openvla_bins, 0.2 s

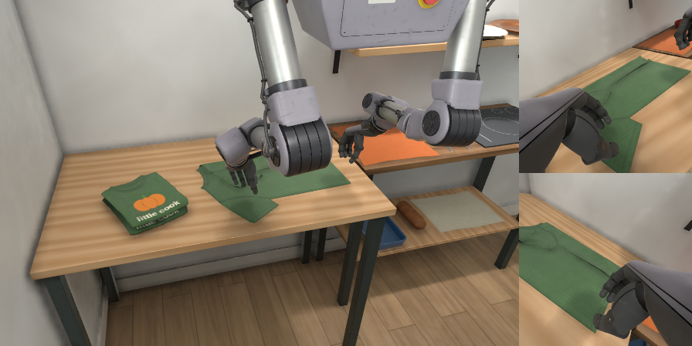R 292 -54 1275, -20 89 41, -43 -46 78, 28, tips 15 26 124, 22 69 125, 5 69 125, -13 67 122, -33 69 110. L -17 36 1134, 26 81 52, 14 50 -85, 32, tips 15 -23 125, 23 -70 126, 5 -70 125, -13 -70 122, -33 -71 109. Base. Camera 756, 1 -84 -55

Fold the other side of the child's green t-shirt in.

128 136 136 132 132 129 73 128 124 129 128 129 128 128 129 128 128 128 128 128 128 128 129 138 134 130 124 128 83 128 127 128 128 128 128 128 128 128 128 128 128 128 128 128 128 128 128
